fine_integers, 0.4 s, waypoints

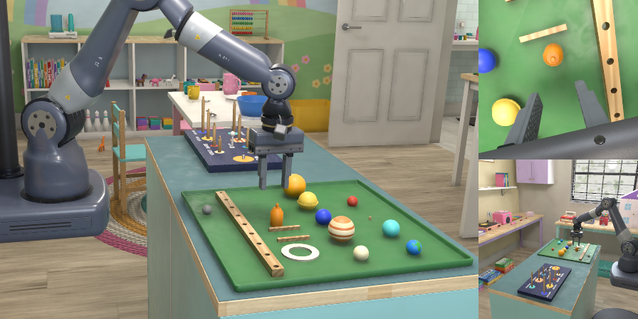R 521 -195 90, 0 0 -100, -100 -5 0, 42. Base. Camera 104 -1400 523, 26 92 -29, 97 -26 3
52124,-19521,8998,-22741,21665,65,4162,0,0,0

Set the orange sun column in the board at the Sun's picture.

51869,-23091,7605,-22878,21530,-37,4162,2,5,0
